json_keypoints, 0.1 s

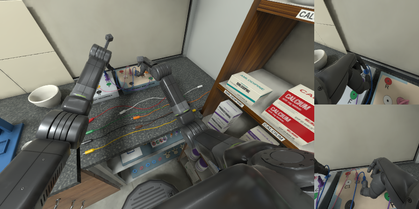R 687 -152 93, 51 52 -69, 85 -41 32, 17, tips 17 24 107, 17 69 108, 6 43 74, -10 40 66, -22 39 59. L 747 6 96, 39 -35 -85, -68 -74 -1, 10, tips 17 -29 106, 17 -65 108, 6 -43 74, -10 -40 66, -21 -39 59. Base. Camera 82 -30 493, 60 -25 -76, -37 -93 1
{"right": {"points": [625.7, -214.4, 175.9, 670.8, -144.5, 87.4, 702.5, -159.8, 99.2], "thumb": [16.8, 24.2, 106.8], "index": [16.9, 69.4, 108.1], "middle": [6.1, 43.4, 74.3], "ring": [-10.2, 40.0, 66.0], "little": [-21.6, 38.9, 59.2]}, "left": {"points": [700.0, 48.4, 198.2, 737.2, -5.0, 96.3, 757.4, 17.0, 96.5], "thumb": [17.3, -29.4, 106.5], "index": [17.4, -65.0, 108.1], "middle": [6.4, -43.4, 74.1], "ring": [-10.0, -40.0, 65.9], "little": [-21.0, -39.5, 59.1]}, "base": [0.0, 0.0, 0.000]}

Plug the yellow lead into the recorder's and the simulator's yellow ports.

{"right": {"points": [625.5, -214.5, 176.0, 670.8, -144.8, 87.4, 702.6, -160.3, 99.3], "thumb": [16.7, 24.0, 106.8], "index": [16.5, 69.3, 108.0], "middle": [6.6, 43.1, 73.7], "ring": [-10.2, 39.9, 66.1], "little": [-20.7, 39.2, 59.2]}, "left": {"points": [699.9, 48.2, 198.3, 737.1, -5.2, 96.3, 757.4, 17.0, 96.6], "thumb": [17.8, -28.4, 106.5], "index": [16.7, -65.0, 107.7], "middle": [6.3, -43.4, 74.0], "little": [-20.7, -39.5, 59.3]}}
